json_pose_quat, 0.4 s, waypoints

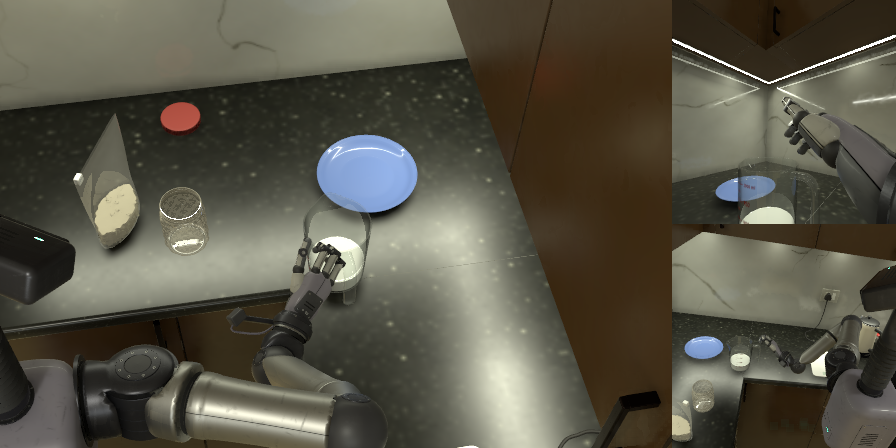R 354 -419 178, 95 -7 -30, 14 -76 64, 0, tips 54 80 67, 20 67 88, 4 71 93, -11 66 89. Camera -543 -299 1490, 59 -11 -80, -17 -99 1
{"arm": {"position": [0.354, -0.419, 0.178], "rotation": [0.234, 0.763, 0.261, 0.543], "gripper": 0.000, "thumb": [0.054, 0.080, 0.067], "index": [0.020, 0.067, 0.088], "middle": [0.004, 0.071, 0.093], "ring": [-0.011, 0.066, 0.089]}}

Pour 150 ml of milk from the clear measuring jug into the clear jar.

{"arm": {"position": [0.336, -0.447, 0.166], "rotation": [0.233, 0.749, 0.101, 0.613], "thumb": [0.054, 0.081, 0.066], "ring": [-0.012, 0.065, 0.089]}}
